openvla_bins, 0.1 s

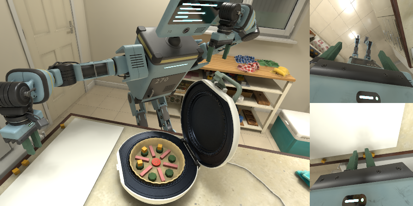R -407 151 580, -6 84 54, -12 53 -84, 22. L 314 -229 868, -7 83 55, -85 24 -48, 110. Base. Camera 571, 7 -83 -55

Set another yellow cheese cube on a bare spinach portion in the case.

113 135 134 128 131 130 50 128 128 128 128 128 128 255 128 128 128
